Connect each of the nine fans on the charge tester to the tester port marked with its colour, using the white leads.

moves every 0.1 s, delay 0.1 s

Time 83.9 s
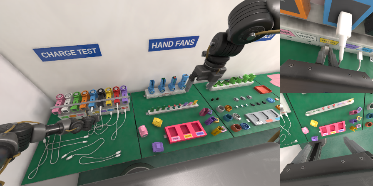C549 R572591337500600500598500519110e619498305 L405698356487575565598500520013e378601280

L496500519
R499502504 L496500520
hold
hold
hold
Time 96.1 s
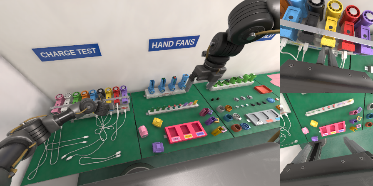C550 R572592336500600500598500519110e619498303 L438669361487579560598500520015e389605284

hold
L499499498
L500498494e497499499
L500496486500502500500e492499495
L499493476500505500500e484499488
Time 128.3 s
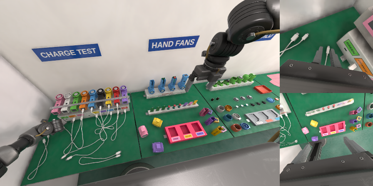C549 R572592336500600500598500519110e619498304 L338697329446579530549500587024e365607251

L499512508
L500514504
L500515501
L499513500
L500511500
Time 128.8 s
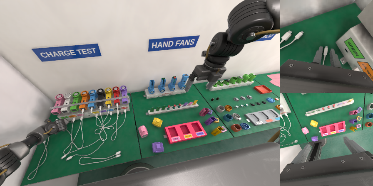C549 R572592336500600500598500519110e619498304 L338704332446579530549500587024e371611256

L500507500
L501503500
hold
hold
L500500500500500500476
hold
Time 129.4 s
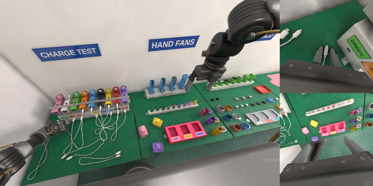C549 R572592336500600500598500519110e619498304 L338707332446579530549500587024e373612258

L500500500
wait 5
L500500499
hold
hold
hold
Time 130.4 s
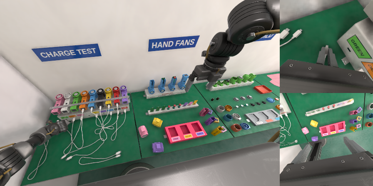C549 R572592336500600500598500519110e619498304 L338707332446579531549500587010e373612257

L500495499
L500490498500501500500
L501481497500503500500e482487489
L501472495500506500500e476481484
L502464494500512500500e470474477
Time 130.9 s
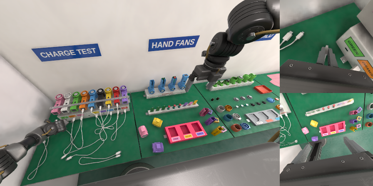C550 R572592336500600500598500519110e619498303 L338701331447578532552500586010e369610255

L503460492500517500500
L505460492500522500500
L505461494500525500500
L506464497500527500500
L505468500500528499500
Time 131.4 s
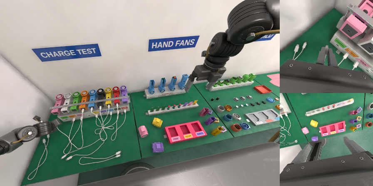C549 R572592336500600500598500519110e619498304 L340681328461578548578500563010e354595241

L504472505500528499500
L502477511500526500500
L500484517500520500500
L498491521500514500500
L498496519500508500500
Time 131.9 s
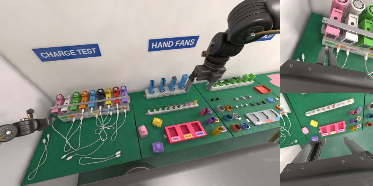C549 R572592336500600500598500519110e619498304 L342669334486579560597500522010e348584237

L498499514
L499500507
hold
hold
hold
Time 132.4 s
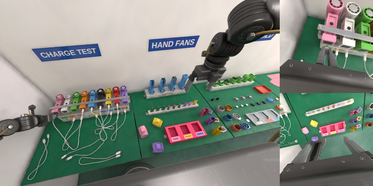C549 R572592336500600500598500519110e619498304 L341669338488579561598500520010e349585240

hold
L500499502
L499499504
L499499506
L499500505
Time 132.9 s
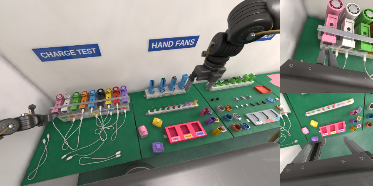C549 R572592336500600500598500519110e619498304 L341669339488579560598500520010e350585241

L499500506
L499500506
L499499509
L498499513e503500511
L497499515
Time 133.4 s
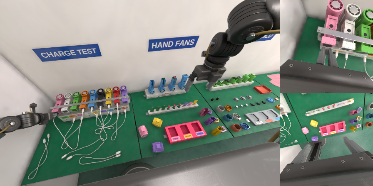C549 R572592337500600500598500519110e619498304 L340669341488580559598500520010e350586244

L497500518
R499501503 L496500519
L496500519
hold
hold
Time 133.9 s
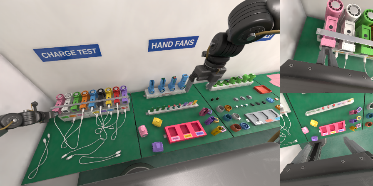C549 R572592337500600501598500519110e619498305 L340669343488580558598500519010e351586248

L498500510
L499499505
L500499502
R499501503 L500499499
L501499499
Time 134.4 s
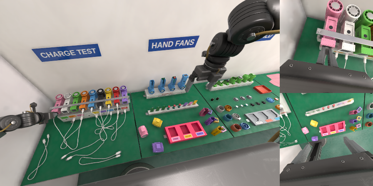C549 R572592336500600500598500519110e620498304 L340669341487579560598500520010e351585244

hold
R500500500 L500499499
hold
L500499498
L500499498500500500517
hold
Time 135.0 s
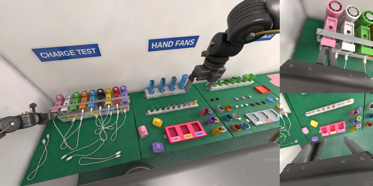C550 R572592336500600500598500519110e619498303 L340669341488579561598500520010e350585243

hold
R501500499 L501499499
L501500500
hold
L500499498
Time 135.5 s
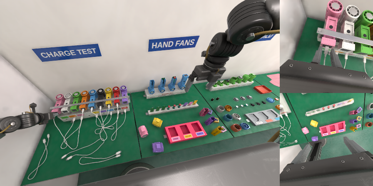C549 R572592337500600500598500519110e619498304 L340669341488579561598500520027e350585243

L501498494
L501495486500499500500
L501493477500498500500
L497494467501495500500
L491500458502492500500
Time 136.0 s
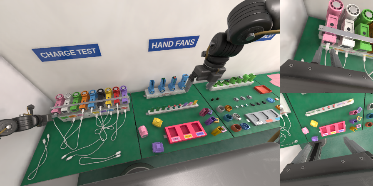C550 R572592336500600500598500519110e619498304 L341667335487579560598500521027e348583238

L483508455502488500500
L476517458502485501500
L471525464503484501500
L467531470503484501500e503511494
L467535476503484501500e506518501
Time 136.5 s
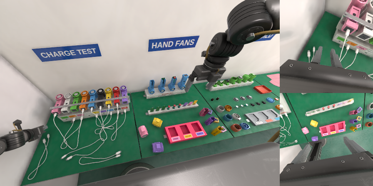C549 R572592337500600500598500519110e619498304 L331673315473576559591500542027e346580224

L469537481502484502500
L474536485502486502500
L481532490501490501500
L488525494501494501500
L494517498500497501500
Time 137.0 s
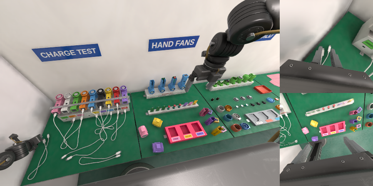C549 R572592337500600500598500519110e619498304 L316692304457573552577500564027e352594227

L498510499
hold
L501501500
hold
hold
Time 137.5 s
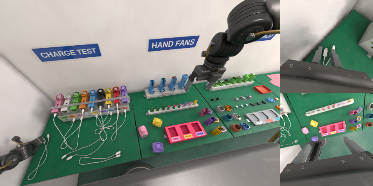C549 R572592337500600500598500519110e619498304 L315696304455573552576500565027e353596228

hold
L500505501
L500511502
L501516502
L501518502
L500517501
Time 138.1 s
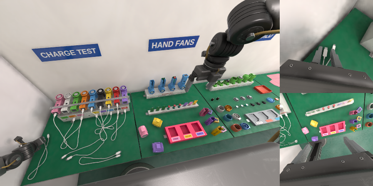C549 R572592337500600500598500519110e619498304 L315700305455573552576500565027e355599230

L500514500
L500509499
L500505499
hold
hold
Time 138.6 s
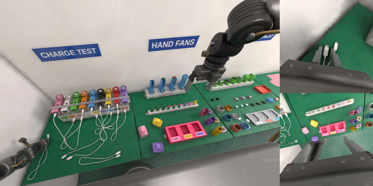C549 R572592337500600500598500519110e619498304 L315706305455573552576500565027e359605232

hold
L500500500500500499473
hold
hold
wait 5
L501496498
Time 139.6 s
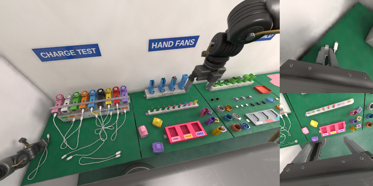C549 R572592337500600500598500519110e619498304 L315707305456573552576499565013e359605232

L502490495
L506481491e485480487
L511473489500501500500e481472483
L523468494500507500500e481469482
L534468503501514500500
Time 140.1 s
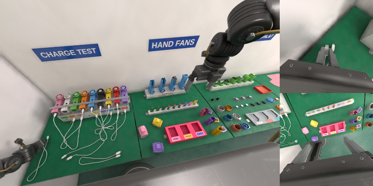C549 R572592337500600500598500519110e619498304 L321696301458573553578500563013e352594225

L541476517501519500500
L543487529500521500500
L540497540500521500500
L534505546500520500500
L525512550500516500500
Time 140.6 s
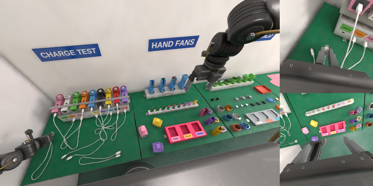C549 R572592337500600500598500519110e619498304 L341690317479573565595500532013e351593229

L517515550500512500500e517522539
L509515544500507500500e519520538
L502513535500503500500e518516532
L500510523
L499506514
